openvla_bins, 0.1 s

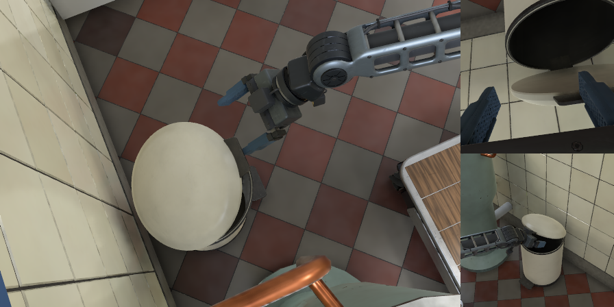R 13 -53 870, -65 42 63, 38 90 -21, 94. Camera 1309, 0 -23 -97

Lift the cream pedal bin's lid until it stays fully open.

117 129 113 128 128 128 255
